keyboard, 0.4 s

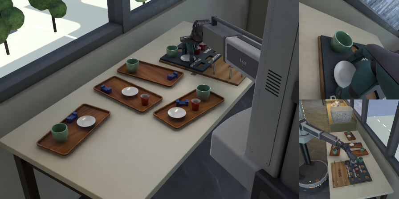R 170 895 1702, -2 100 1, -27 -2 96, 67, tips 16 6 122, 24 88 123, 7 88 123, -8 28 64, -17 31 56. Base. Camera 1755, -1 56 83, 100 2 0

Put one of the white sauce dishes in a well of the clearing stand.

> r3 w1 z5 thumb 0 -2 0 index 0 3 0 middle 0 2 0 ring 0 0 4
